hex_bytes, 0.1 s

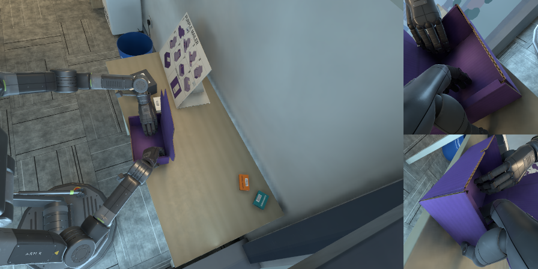R -53 1055 460, 45 88 13, -25 -2 97, 20, tips 15 33 123, 21 70 125, 4 68 124, -12 66 122, -28 66 109. L -124 1063 653, 5 100 6, -27 -5 96, 84, tips 15 3 124, 21 -97 125, 4 -96 125, -13 -97 122, -27 -96 107. Base. Camera 1862, 12 86 50, 99 -14 0

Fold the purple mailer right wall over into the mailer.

800800800800800800FFF8008008008008008008008008007FF7EF7FA8008008008008008008008008001D4800800800800800800800800800800800800800800800800800800
